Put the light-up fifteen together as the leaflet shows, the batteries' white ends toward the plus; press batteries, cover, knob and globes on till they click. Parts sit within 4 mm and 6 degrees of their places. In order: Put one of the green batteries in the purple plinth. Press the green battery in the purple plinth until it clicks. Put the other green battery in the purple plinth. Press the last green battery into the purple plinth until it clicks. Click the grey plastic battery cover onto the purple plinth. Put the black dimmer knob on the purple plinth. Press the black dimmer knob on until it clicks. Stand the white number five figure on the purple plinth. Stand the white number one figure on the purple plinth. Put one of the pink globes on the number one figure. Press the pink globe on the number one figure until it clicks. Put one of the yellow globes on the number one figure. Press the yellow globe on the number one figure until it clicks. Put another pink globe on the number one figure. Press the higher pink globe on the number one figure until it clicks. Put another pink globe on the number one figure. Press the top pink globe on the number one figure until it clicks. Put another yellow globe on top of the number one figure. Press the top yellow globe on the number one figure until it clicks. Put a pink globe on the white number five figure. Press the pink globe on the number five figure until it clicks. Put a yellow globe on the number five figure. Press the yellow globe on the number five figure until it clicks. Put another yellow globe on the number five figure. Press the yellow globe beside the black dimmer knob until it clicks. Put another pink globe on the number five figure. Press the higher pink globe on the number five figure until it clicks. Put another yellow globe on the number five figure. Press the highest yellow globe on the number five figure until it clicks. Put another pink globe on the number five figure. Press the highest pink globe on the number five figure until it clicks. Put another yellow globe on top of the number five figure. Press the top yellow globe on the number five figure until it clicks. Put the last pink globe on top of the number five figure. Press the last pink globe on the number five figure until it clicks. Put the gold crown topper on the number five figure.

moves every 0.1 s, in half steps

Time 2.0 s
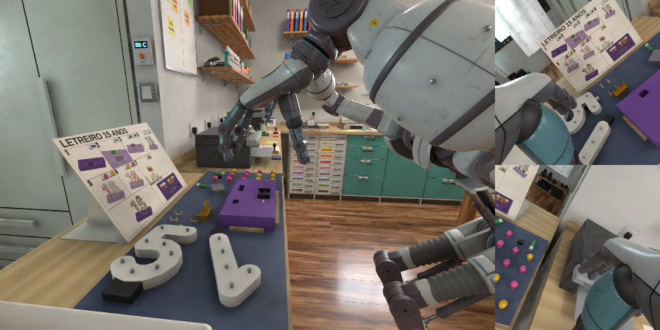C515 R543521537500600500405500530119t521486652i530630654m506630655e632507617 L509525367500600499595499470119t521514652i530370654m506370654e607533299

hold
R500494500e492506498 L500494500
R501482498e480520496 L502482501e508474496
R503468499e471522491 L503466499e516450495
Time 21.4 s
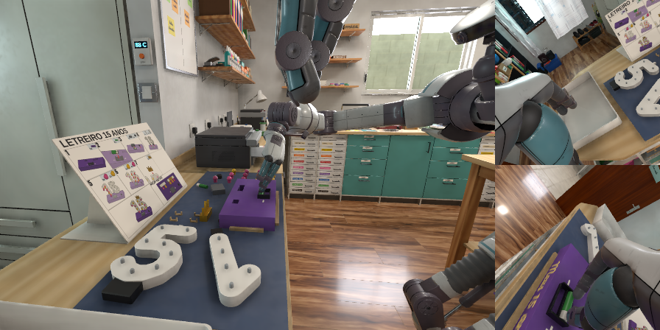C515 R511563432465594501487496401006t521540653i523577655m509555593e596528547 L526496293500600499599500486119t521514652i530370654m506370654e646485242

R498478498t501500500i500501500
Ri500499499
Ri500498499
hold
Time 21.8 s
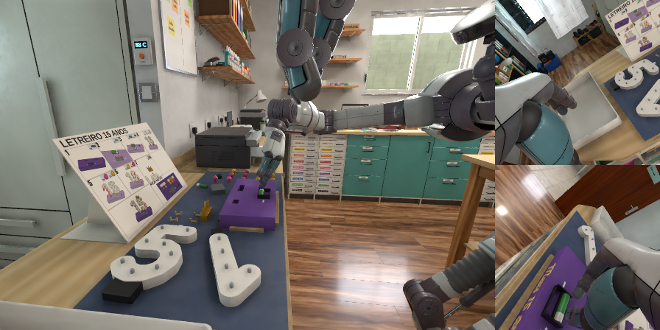C515 R511561432464593501487496401005t522540653i524576655m509555593e596527547 L527495293500600499599500486119t521514652i530370654m506370654e646484242

R487498510500502498500t500496500i500503500
R469492525497506494500
R443488542497512490500e491486495
R418488562498518486500e484482490
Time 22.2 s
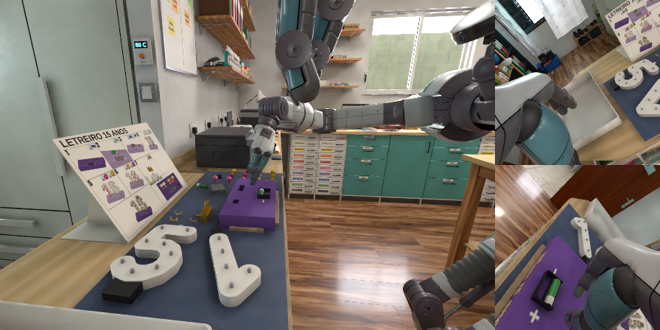C515 R503559439470595502480495402010t522536653i524579655m509555593e595526547 L526495293500600499599500486119t521514652i530370654m506370654e646484242

R401488575495520482500e479484483
R398492577495520482500
R398498577495522482500
R398500579497522482500
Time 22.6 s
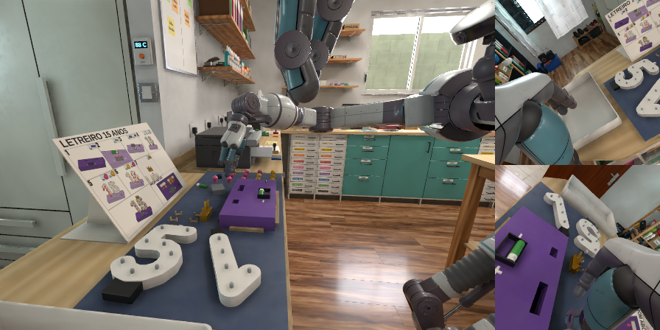C515 R482558455484599501465495407011t522536653i524579655m509555593e590523541 L526495293500600499599500486119t521514652i530370654m506370654e646484242

R398504579497522482500e457480454
R398512577498522484500
R405526572498520486500
R414548565499516490500
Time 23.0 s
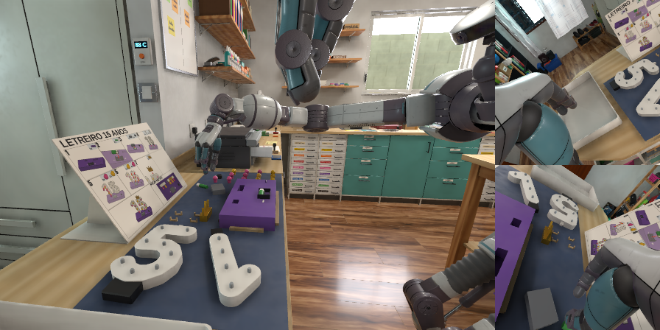C515 R462562471497600499451497413011t522536653i524579655m509555593e580521530 L526495293500600499599500486119t521514652i530370654m506370654e646484242

R436556547501510494500
R467554523
R489536506502502502500
R500516500
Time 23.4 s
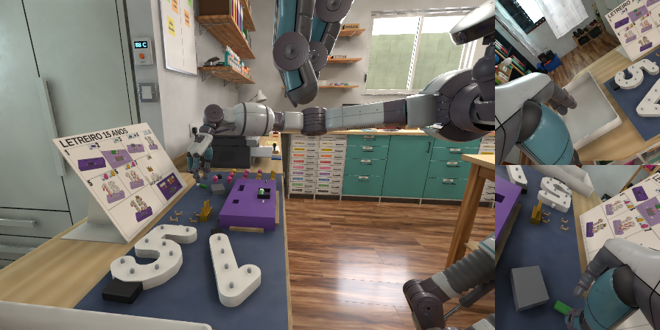C515 R456572476499600498448498414011t522536653i524579655m509555593e576524521 L526496293500600499599500486119t521514652i530370654m506370654e646484242

R502502500
hold
hold
hold
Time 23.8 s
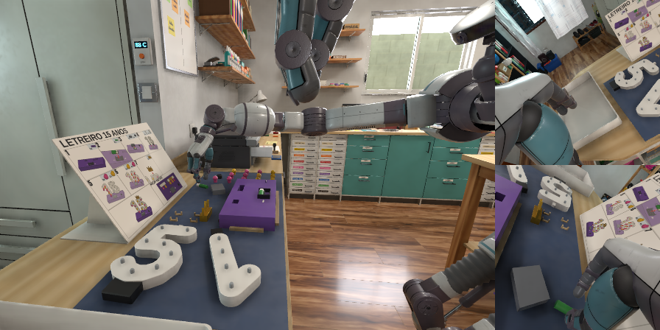C515 R456572476499600499448499414011t522536653i524579655m509555593e576524521 L526495293500600499599500486119t521514652i530370654m506370654e646484242

R498514502e502498502
R498528502502502502500
R498532502
R500528500500500500500
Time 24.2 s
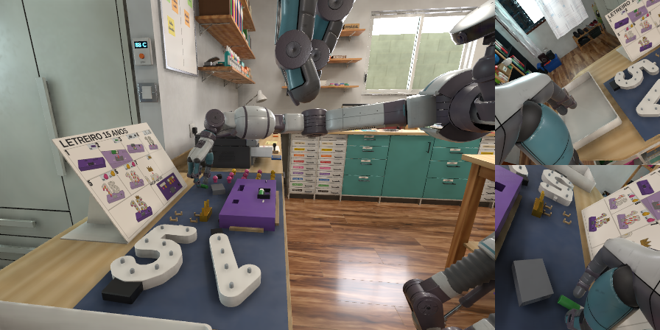C515 R455577477498600500448499415011t522536653i524579655m509555593e576525521 L526495293500600499599500486119t521514652i530370654m506370654e646484242

R500516500
hold
Rt500501500
hold
Rt500503500i500499500
Rt500505500i500496500
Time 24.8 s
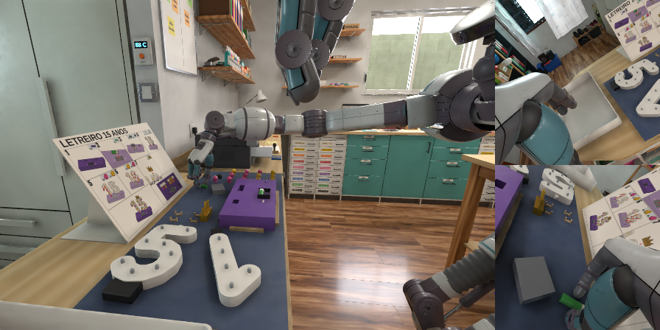C515 R456578477498600500448499415010t521536653i524579655m509555593e576526521 L526495293500600499599500486119t521514652i530370654m506370654e646484242

hold
Rt500506500i500495500
Rt500507499i501496500
Rt500507499i500496500
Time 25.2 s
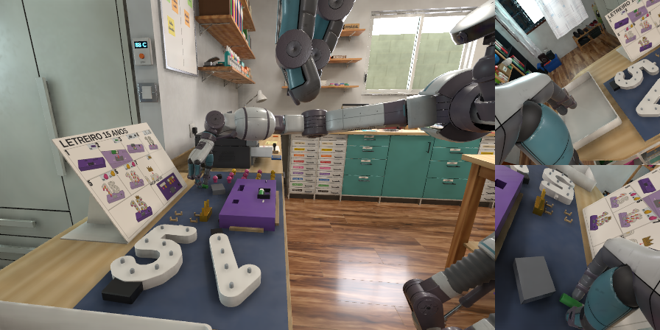C515 R456578477498600500448499415003t521541654i524574655m509555593e576526521 L526495293500600499599500486119t521514652i530370654m506370654e646484242

Rt500507499i500499500
Rt500502500i500501500
Rt500503499i500497499
Rt501505498i501494498m500500497
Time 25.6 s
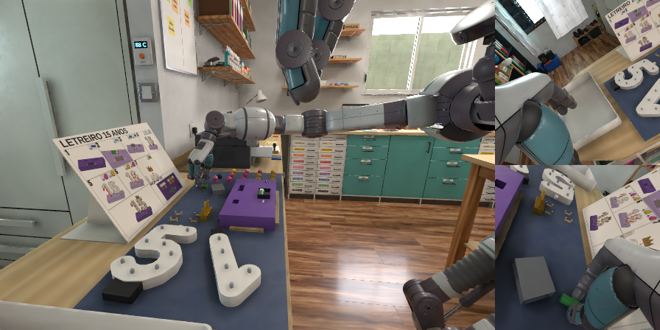C515 R456578477498600500448499415000t521543653i524573655m509555593e576526521 L526495293500600499599500486119t521514652i530370654m506370654e646484242

R496502501m500499496
R484502502
R474502504m500500496
R480502501t500505499m500500496
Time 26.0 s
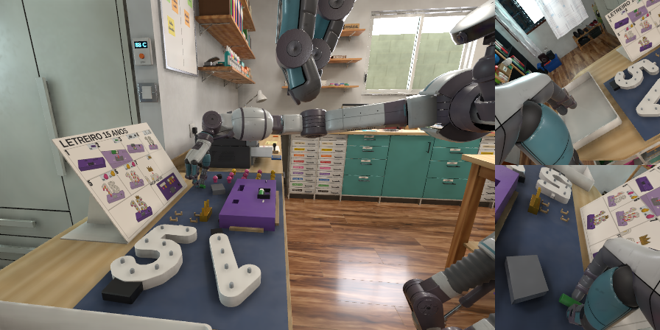C515 R452578477498600499448499415000t522543653i524572654m509554587e574526517 L526495293500600499599500486119t521514652i530370654m506370654e646484242

hold
R498502502
hold
Rt500504499i501496499
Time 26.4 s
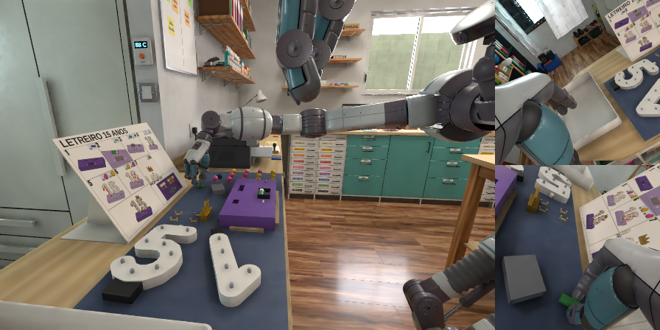C515 R452578477498600500448499415000t522543653i524572654m509554585e573525516 L526495293500600499599500486119t521514652i530370654m506370654e646484242

Rt500501500i500499500
Rt500499500i500501500
hold
Rt500498500i500501500
Ri500501500
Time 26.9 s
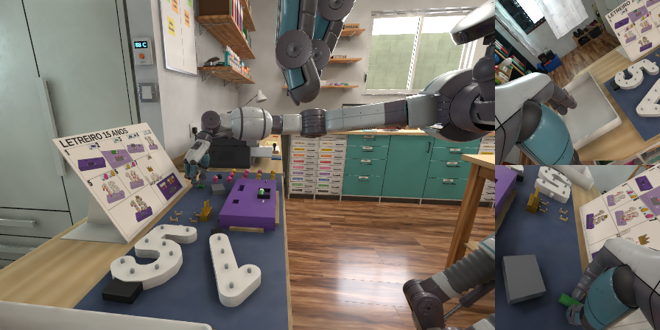C515 R452578477498600500448499415001t522543653i524573654m509554585e573525516 L526495293500600499599500486119t521514652i530370654m506370654e646484242

Rt499496500i499503500
Rt500494500i499506500
Rt500493500
Rt500493500i499505500
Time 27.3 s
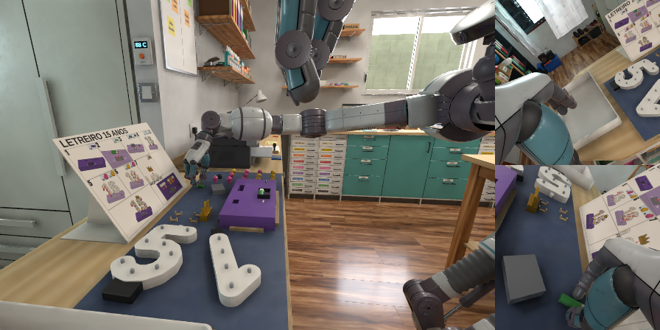C515 R452578477498600500448499415005t522540653i524576654m509554585e573525516 L526495293500600499599500486119t521514652i530370654m506370654e646484242

R500496500
R500474500
R500452500t500500501m500500502
R500460500t500502500i500499500m500500503
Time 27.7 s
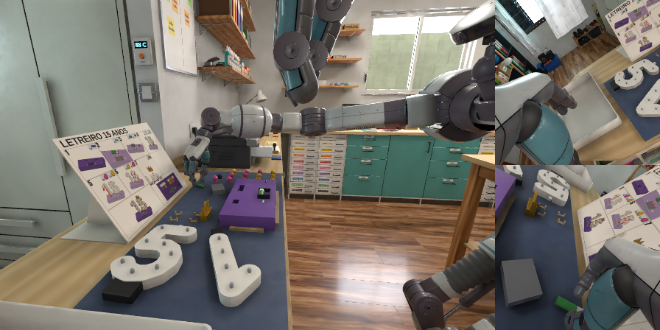C515 R452573477498600500448499415012t522534653i523580654m509554586e573523517 L526495293500600499599500486119t521514652i530370654m506370654e646484242

R500486500m500501504
Ri500500501m500501504
Rt499501500m500500503
Rm500500503
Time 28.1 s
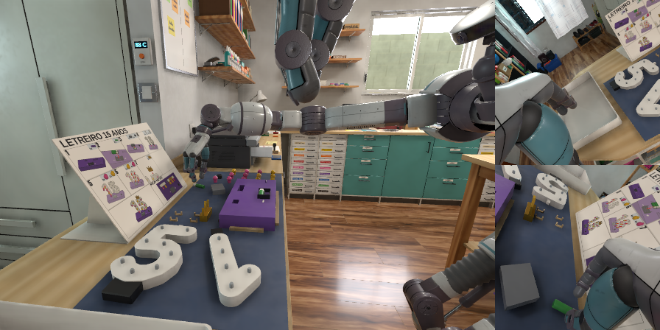C515 R452572477498600500448499415011t522536653i523580655m509555590e573522516 L526495293500600499599500486119t521514652i530370654m506370654e646484242

hold
R508500497500498500500m500500502
R517502492500496500500
R519504491500494500500
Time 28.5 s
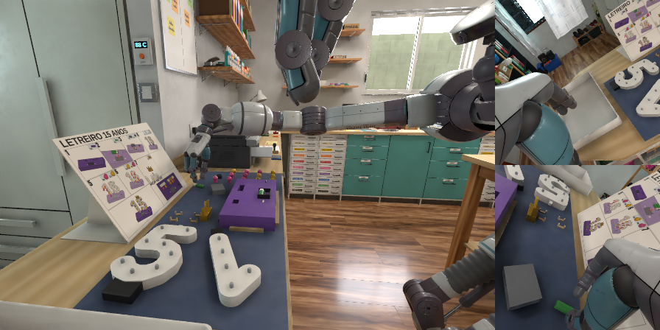C515 R453572476498600500449499414010t521537653i523580655m509554593e574523518 L526495293500600500599500486119t521514652i530370654m506370654e646484242

hold
hold
hold
hold
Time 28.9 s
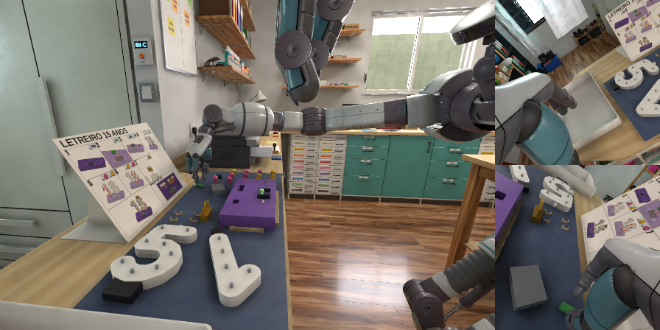C515 R455572476498600500451499413010t521537653i523580655m509554593e575524519 L526495293500600499599500486119t521514652i530370654m506370654e646484242

R496514501498498498500
R490526503498496498500
R492534503
R494526503e499504494
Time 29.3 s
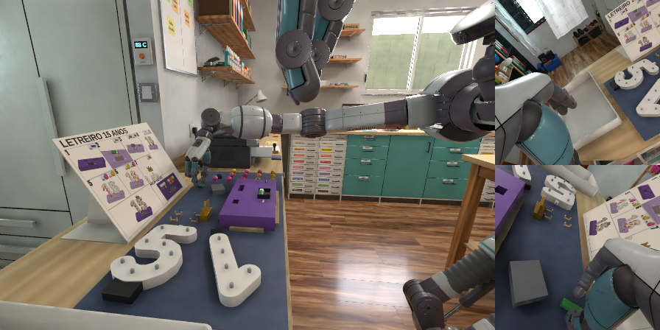C515 R454577476499600498452498412010t521537653i523580655m509554593e573525516 L526495293500600499599500486119t521514652i530370654m506370654e646484242

R498516500
R500502500
hold
hold
